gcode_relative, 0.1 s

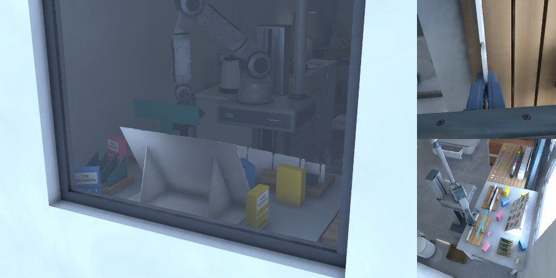R 293 -218 840, 0 0 -100, 100 -2 0, 3. Base. Camera 2128 885 1507, -84 -45 -29, -47 88 -1

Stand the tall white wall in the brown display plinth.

G91 G1 X1.5 Y1.7 Z21.7 A0.0 B0.0 C0.0 S0.0
